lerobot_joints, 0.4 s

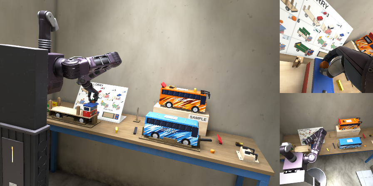R joints 106 27 -131 128 52 -81 139, 437 -110 949, 0 0 -100, 87 -50 -1, 20, tips 13 23 104, 20 55 105, 6 55 105, -9 36 47, -18 35 42. Torso joints 710. Base. Camera -913 -806 1358, 95 24 -20, 27 -96 11
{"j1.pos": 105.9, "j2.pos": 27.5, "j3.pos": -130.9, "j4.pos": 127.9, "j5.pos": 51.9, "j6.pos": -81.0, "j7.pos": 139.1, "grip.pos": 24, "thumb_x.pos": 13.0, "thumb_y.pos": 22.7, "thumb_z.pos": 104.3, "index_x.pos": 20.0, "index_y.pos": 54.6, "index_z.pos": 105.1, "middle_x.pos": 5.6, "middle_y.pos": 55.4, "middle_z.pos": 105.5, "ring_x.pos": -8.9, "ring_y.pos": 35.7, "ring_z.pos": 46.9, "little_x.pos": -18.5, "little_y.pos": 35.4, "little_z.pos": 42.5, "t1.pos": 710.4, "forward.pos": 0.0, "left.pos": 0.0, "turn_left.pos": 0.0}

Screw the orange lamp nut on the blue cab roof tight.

{"j1.pos": 111.5, "j2.pos": 11.6, "j3.pos": -137.2, "j4.pos": 112.9, "j5.pos": 85.5, "j6.pos": -79.5, "j7.pos": 166.6, "grip.pos": 6, "thumb_x.pos": 13.0, "thumb_y.pos": 25.8, "thumb_z.pos": 103.4, "index_x.pos": 20.1, "index_y.pos": 53.3, "index_z.pos": 104.9, "middle_x.pos": 5.8, "middle_y.pos": 52.3, "middle_z.pos": 104.7, "ring_x.pos": -9.0, "ring_y.pos": 35.9, "ring_z.pos": 46.8, "little_x.pos": -18.1, "little_y.pos": 35.4, "little_z.pos": 42.3, "t1.pos": 711.0, "forward.pos": 0.0, "left.pos": 0.2, "turn_left.pos": 0.0}
